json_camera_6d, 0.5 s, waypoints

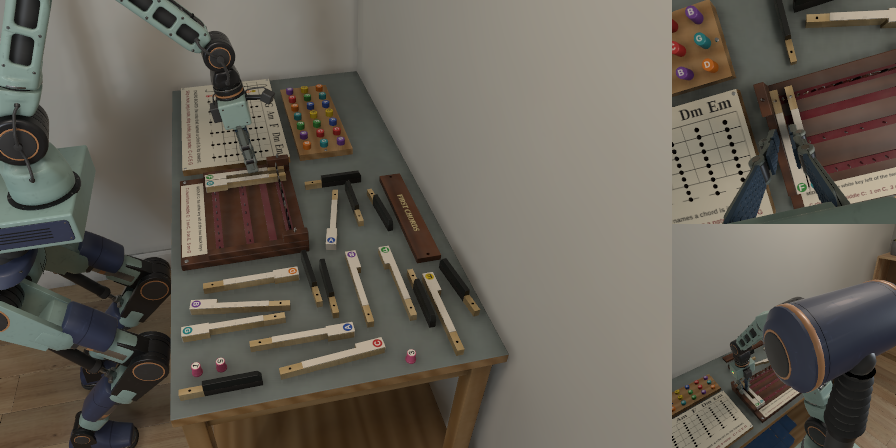R -203 -151 1350, 14 73 67, 20 64 -74, 20. Base. Camera 839, -1 -75 -66
{"arm": {"position": [-0.203, -0.151, 1.350], "rotation": [0.968, -0.244, 0.056, 0.204, 0.642, -0.739], "gripper": 0.020}, "base": [0.000, 0.000, 0.000]}

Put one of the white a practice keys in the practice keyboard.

{"arm": {"position": [-0.204, -0.181, 1.323], "rotation": [0.968, -0.245, 0.056, 0.205, 0.641, -0.739], "gripper": 0.020}, "base": [0.000, 0.000, 0.000]}
